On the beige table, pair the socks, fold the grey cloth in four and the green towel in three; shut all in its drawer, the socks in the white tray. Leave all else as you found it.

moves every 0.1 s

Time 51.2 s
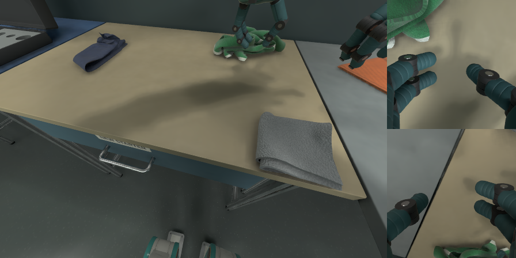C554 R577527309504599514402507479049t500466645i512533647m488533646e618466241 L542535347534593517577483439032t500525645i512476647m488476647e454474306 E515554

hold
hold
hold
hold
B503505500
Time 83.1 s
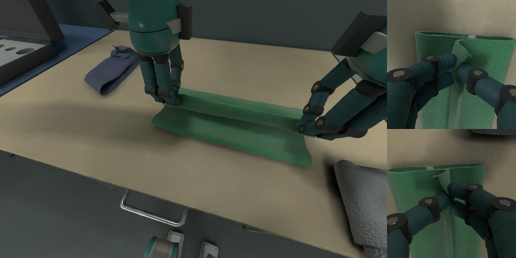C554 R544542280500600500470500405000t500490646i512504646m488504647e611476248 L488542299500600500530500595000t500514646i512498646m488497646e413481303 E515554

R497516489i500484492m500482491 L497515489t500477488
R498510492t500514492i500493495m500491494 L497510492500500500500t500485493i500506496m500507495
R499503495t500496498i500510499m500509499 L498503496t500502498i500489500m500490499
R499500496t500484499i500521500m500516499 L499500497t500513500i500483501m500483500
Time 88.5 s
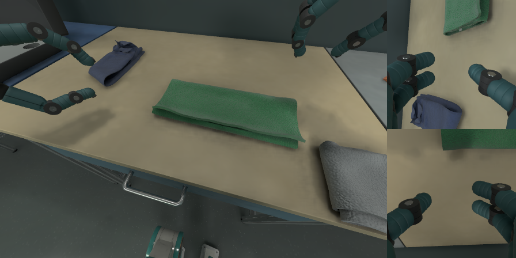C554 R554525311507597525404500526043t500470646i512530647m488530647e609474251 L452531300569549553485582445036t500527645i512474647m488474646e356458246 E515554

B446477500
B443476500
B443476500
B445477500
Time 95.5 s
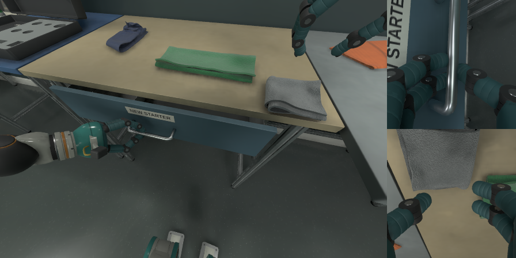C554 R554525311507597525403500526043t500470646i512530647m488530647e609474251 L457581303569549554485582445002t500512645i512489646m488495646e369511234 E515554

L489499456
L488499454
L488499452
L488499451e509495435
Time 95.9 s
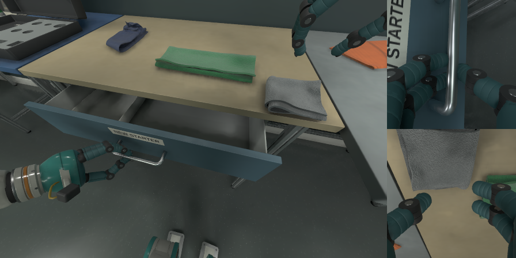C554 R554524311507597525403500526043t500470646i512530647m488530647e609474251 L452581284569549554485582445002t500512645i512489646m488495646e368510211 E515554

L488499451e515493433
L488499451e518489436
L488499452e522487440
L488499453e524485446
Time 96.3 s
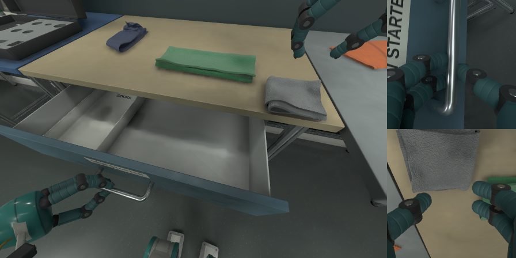C554 R554525311507597525404500526043t500470646i512530647m488530647e609474251 L446581264569549554485582445002t500512645i512489646m488495646e376506185 E515554

L489499455t500480490i500519492e524483452
L490499460e521484462
L491499464e519485469
L493499471e515487477
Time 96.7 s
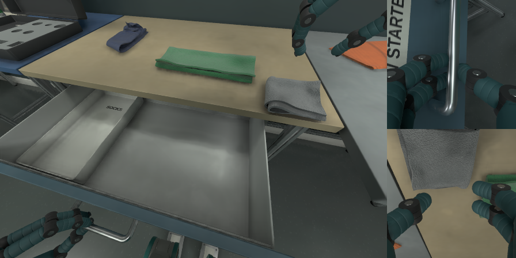C554 R554524311507597525404500526043t500470646i512530647m488530647e609474251 L442581248569549554485582445002t500512645i512490646m488496646e385500168 E515554

L495499478e510489484
L497499488e506494491
Le502498497
L500499499
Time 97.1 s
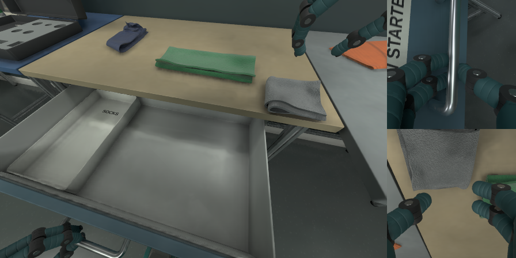C554 R554525311507597525404500526043t500470646i512530647m488530647e609474251 L441581244569549554485582445002t500512645i512490646m488496645e388497163 E515554

hold
Lt500484493i500514494m500509496
L500499498t500495498i500505498m500503499
L500498497t500501500i500499500m500499500
L500498496t500502500i500498500m500498500
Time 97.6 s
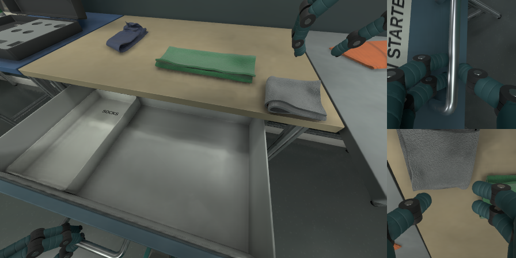C554 R554525311507597525404500526043t500470646i512530647m488530647e609474251 L441581243569549554485582445005t500514646i512489647m488495646e388497163 E515554

L500499496t500502500i500497500m500497500
L499499496t500503499i500496500m500497499
Lt500512499i500488500m500486499
L499500497t500512500i500488500m500483499
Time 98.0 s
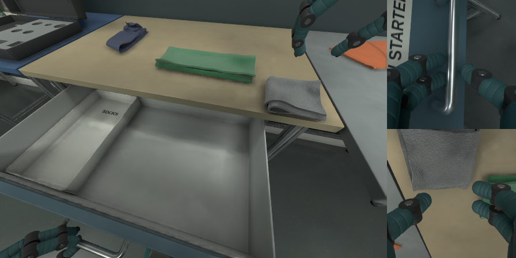C554 R554525311507597525404500526043t500470646i512530647m488530647e609474251 L441581242569549554485582445017t500519645i512483647m488487646e389496162 E515554

L499500497t500508500m500483499
Lm500492500
Lm500498501
hold
hold
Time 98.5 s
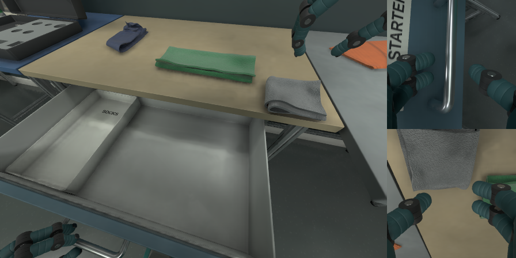C554 R554525311507597525404500526043t500470646i512530647m488530647e609474251 L440581241569549554485582445036t500527645i512474647m488473647e389496162 E515554

R497501507499500502500t500497500i500502500m500502500 L491494497
R494503516498500505500 L482486495500502500500
R490505526497499508500 L477474498500506500500
R487507533496499510500 L476463504500511500500e470470510
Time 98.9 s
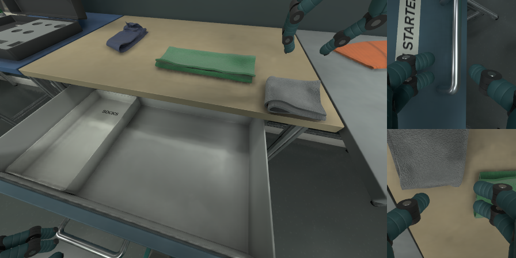C554 R551526317500598522404494526047t500467646i512531647m488532647e606475254 L434574240571549551483582445036t500527645i512474647m488474647e384489162 E515554

R484508537496499511500 L476456510500515500500
R484508540496499512500 L479454516500518500500
R485508539496500512500 L486456527500523499500
R486507535496500511500 L492461537500528499500
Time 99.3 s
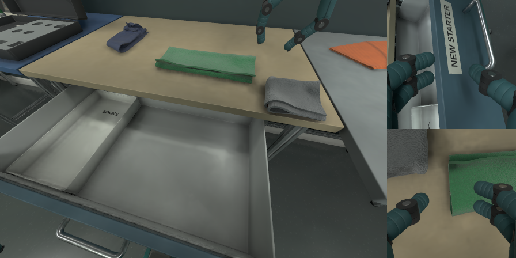C554 R544530334482597515406479526048t500467646i512532647m488532647e594478262 L425555247582549530468582452036t500527645i512474647m488474647e366475176 E515554

R489506528497499508500 L499469546500531499500
R492504520499500506500 L506476551500531500500t500504500i500495500m500496500e471506588
R496502511 L511479553501528502500t500506500i500494500m500494500
R500501503500500501500 L515481551502523504500
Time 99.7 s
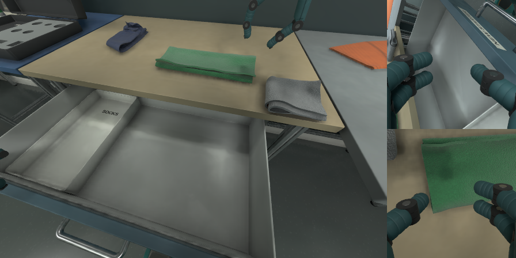C554 R540532342473596511408471527048t500467646i512532647m488532647e586479267 L428544266586550491450581471043t500531645i512471647m488471647e353475213 E515554

L519481549504516506500i500497500
L522482548505511508500
L524484547506507509500e508499552
R500500500 L525486547507505509500e511504547
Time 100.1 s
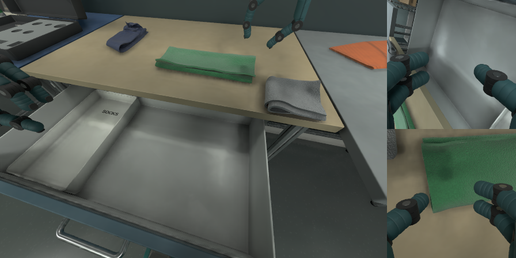C554 R540532343473596511408471526048t500467646i512532647m488532647e585479267 L437536287577560478436576487048t500533645i512468647m488468647e355474241 E515554

L526490547507504509500e515513545
L527494548508504510500e520517547
L527495548508504510500e524517547
L528497548507504510500
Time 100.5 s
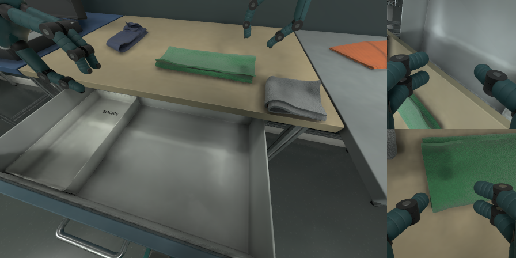C554 R540532343473596512408471526048t500467646i512532647m488532647e586479267 L448534308565573480425567500048t500533645i512468647m488468647e364481261 E515554

L527499548507504510500
L527498548508504510500
L527497547508505510500
L528497547507505510500
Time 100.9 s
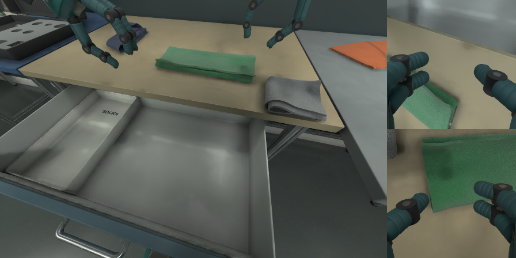C554 R540532343473596511408471526048t500467646i512532647m488532647e586479267 L460533328552584484417554512048t500533645i512468647m488468647e380485282 E515554

L528497547507504510500
L527497547508504510500
L526497546507504510500
L525497543507504510500
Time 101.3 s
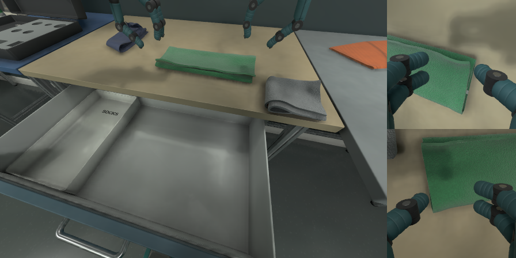C554 R540532343473596511408471526048t500467646i512532647m488532647e586479267 L472532349538592490411539522048t500533645i512468647m488468647e401483298 E515554

L521498536506503508500
L515499527505502506500
L508499515
hold
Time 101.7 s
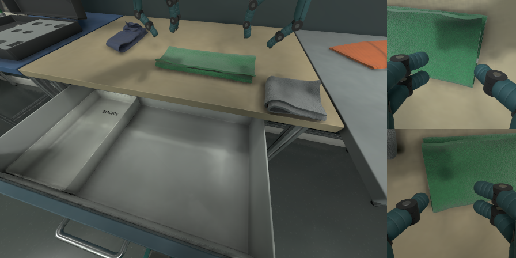C554 R540532343473596511408471526048t500467646i512532647m488532647e586479267 L478531361529596494409529528048t500533645i512468647m488468647e416479304 E515554

hold
hold
hold
R500500500 L500501500500501500500
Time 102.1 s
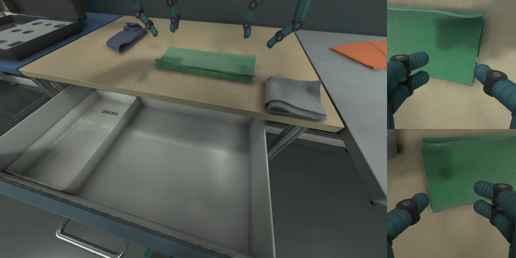C554 R540532343473596511408471526048t500467646i512532647m488532647e586479267 L478531361529596495409529528048t500533645i512468647m488468647e416479304 E515554

hold
R500499501
hold
hold
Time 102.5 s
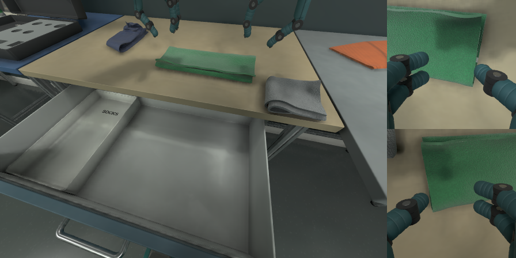C554 R540531343473596511408471526048t500467646i512532647m488532647e585478268 L478532361529596494409529529048t500533645i512468647m488468647e416479304 E515554

hold
R499509500 L500509501
R499519500500501500500 L500519501
R499527499 L500527501500501500500
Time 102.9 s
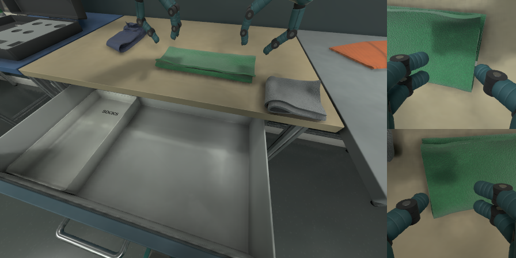C554 R540537343473596511408471527048t500467646i512532647m488532647e585481267 L478537361529596494409529529048t500533645i512468647m488468647e417481304 E515554

R500527500500501500500 L500527502
R499525500500501500500 L500525501
R499519500 L499520500
R500517500 L499517500
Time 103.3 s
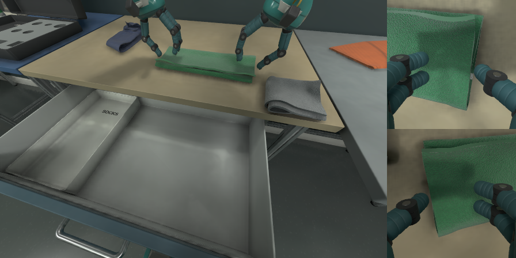C554 R540547343473596512408471528048t500467646i512532647m488532647e583486267 L478547362529596494409529530048t500533645i512468647m488468647e419485303 E515554

R500516500t500505500i500496500m500496500 L500516500t500496500i500504500m500505500
R499510500t500506500i500495500m500495500 L501510500t500495500i500505500
R498504501t500506500i500495500m500495500 L502506499t500496501i500505500m500505500
R498502501t500506500i500495500m500495500 L504506498t500497501i500505500m500505500
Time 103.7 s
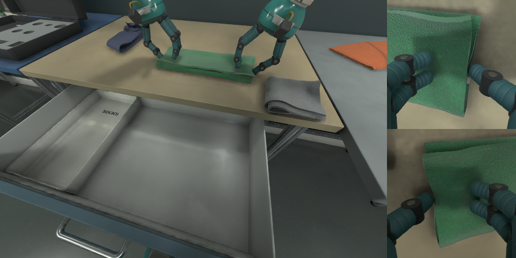C554 R539551343473596512408471528037t500473646i512527647m488527647e581488266 L478550362528596495409529530037t500527645i512473647m488473647e420487303 E515554

R498501502t500506500i500495500m500495500 L505506498t500497501i500505500m500505500
R498500502t500506500i500495500m500495500 L505506498t500497501i500505500m500505500
R498500502t500506500i500495500m500495500 L504506498t500497501i500505500m500506500
R498500501t500506500i500495500m500495500 L504505497t500497501i500505500m500506500
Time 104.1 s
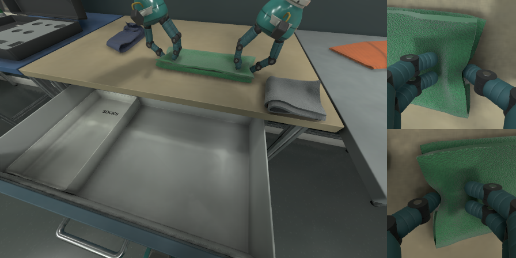C554 R538551343473596512408471528024t500480646i512521647m488521647e580488267 L480550362528596495409529530025t500521644i512478647m488479647e421487303 E515554

R498500501t500506500i500495500m500495500 L504505497t500498501i500505500m500506500
R497500502t500506500i500495500m500495500 L504505498t500498501i500505500m500506500
R497501502t500506500i500495500m500495500 L504505498t500498501i500505500m500506500
R498501501t500507500i500494500m500494500 L504505498t500498501i500505500m500506499
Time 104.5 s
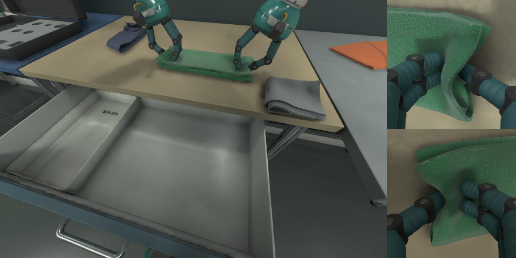C554 R537551343473596512408471528013t500486646i512516647m488517647e579488267 L481550361529596495409529530015t500516644i512483647m488484647e421487303 E515554

R498501501t500507499i500494500m500494500 L503506498t500498501i500505500m500507499
R498501501t500508499i500494499m500494499 L503506498t500497501i500505500
R498501502t500503499i500493499m500493499 L503506498t500497501i500506500m500506500
R498502502i500492499m500493499 L504507498t500502501i500506500m500506500
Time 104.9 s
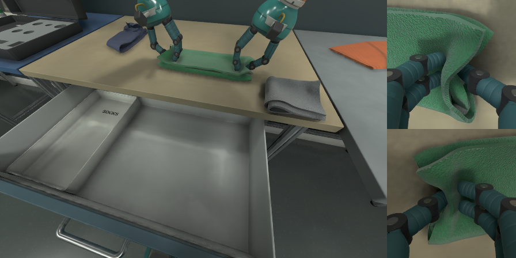C554 R536552344473596512408471528009t500488647i512514648m488514648e578488268 L482550361529596495409529530011t500515645i512486648m488487648e422487303 E515554

R497502502i500497499m500492499 L504507498i500502499m500507499
R497502502m500492499 L504508498m500508499
R497503502m500495499 L504509498m500508499
Rt500512495i500490497m500491496 Lt500492497i500508497m500508496
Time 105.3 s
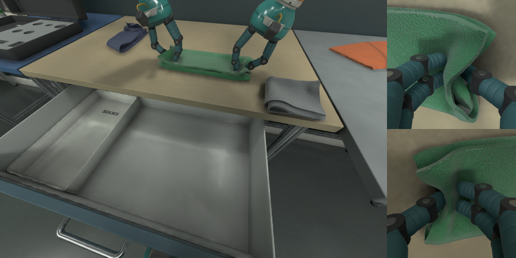C554 R535552344473596512408471528008t500487647i512513647m488511648e577488268 L483550361529596495409529530011t500517645i512487647m488491648e422487304 E515554

Rt500520490i500484494m500485493 Lt500484494i500514495m500514493
Rt500526486i500479491m500481490 Lt500478489i500519492m500518490
R500500501 L501506498t500479490
R500491499t500524487 L500497497m500517492
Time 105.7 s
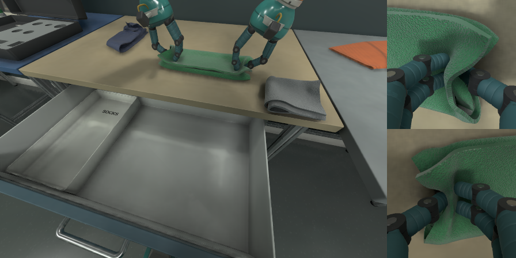C554 R535551344473596512408471528004t500489646i512511647m488510647e577488268 L483550361529595495409530530006t500515644i512490646m488492646e422488303 E515554

R499480497 L500485496t500480491
R499470495e513485500 L499472495
R499466494e512482500 L499465494
R499470494 L499468494
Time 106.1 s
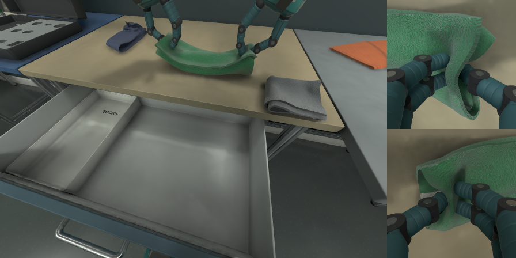C554 R534538342473596512408471528004t500489646i512510647m488510647e583483268 L483538358529596495409529530005t500514644i512491646m488492646e418483304 E515554

R498476496 L499475496
R499487498 L499487498
hold
hold
hold
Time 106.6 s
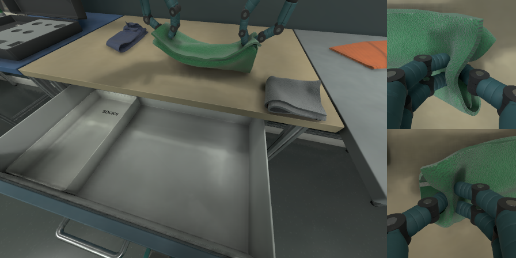C554 R534533341473596512408471528004t500489646i512510647m488510647e584480268 L482533357529596495409529530005t500514644i512491646m488492646e416480304 E515554

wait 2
R500502499
L500502500
hold
R500501500
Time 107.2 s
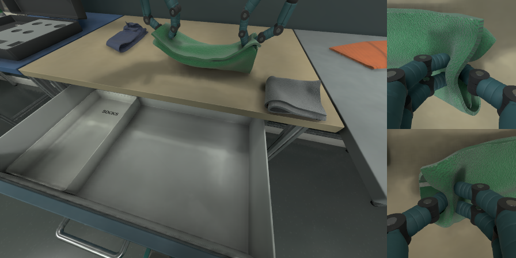C554 R534533341473596512408471528004t500489646i512510647m488510647e584480268 L482533357529596494409529530005t500514644i512491646m488492646e416481304 E515554

hold
R500501500
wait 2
R496501487 L495501487500500501500
R491501474499500499500 L490501473e475508490
R488501462499499498500 L485500461500499502500
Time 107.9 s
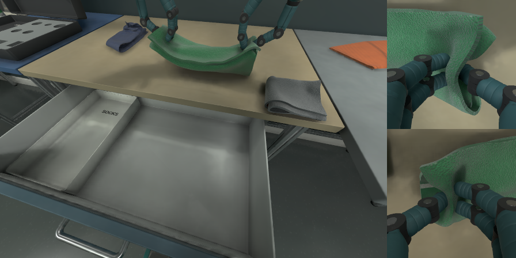C554 R532534336474596511408472528004t500489646i512510647m488510647e587481266 L480534352528596495409528530005t500514644i512491646m488492646e410482302 E515554

R485501455499499498500 L482500454
R484502451498499498500 L481500451499499502500
R484501451498499498500 L481500450499499502500
R484501450498498499500 L480500449499499503500
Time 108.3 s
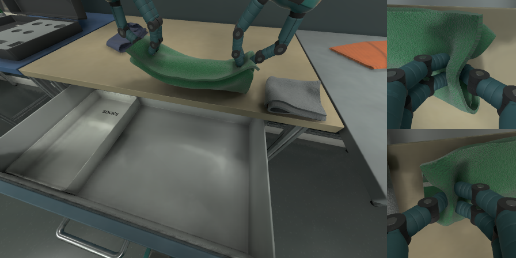C554 R525533315477597510407475527003t500489646i512510647m488510647e594485260 L472533331525597496407526528005t500514644i512491646m488492646e394483294 E515554

R484501450497498498500 L480501448
R484502450 L480502449499499502500
R484505451498499498500 L480505450499499503500
R486517456501499497500 L482516455502499502500
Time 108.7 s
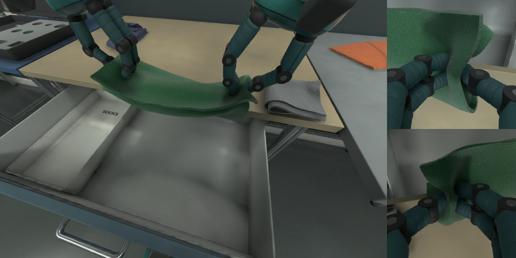C554 R518534294479597508406477526003t500489646i512510647m488510647e597489257 L463534309522597496406522527005t500514644i512491646m488492646e381480284 E515554

R488530463504499497500 L485529462505499500500
R493543477507499497500 L490542476507499499500
R497551489509500497500e498524486 L494551489509500499500
R500553497510500497500 L497554498510500498500
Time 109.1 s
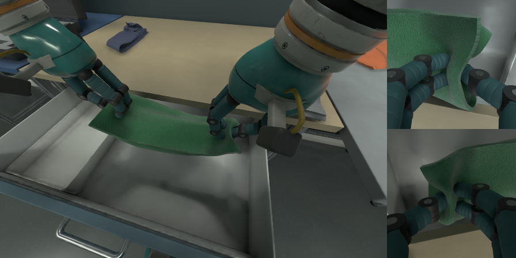C554 R514551283483597517405479523003t500490646i512510647m488510647e596499252 L459551298523597506406521528005t500514644i512491646m488492646e374486274 E515554

R502550502510500497500 L499551502511500498500
R502543506510500497500 L500543505511500498500
R503534509509500497500 L500534508510500498500e502519488
R504528511509500497500 L501528511509500498500e503517490
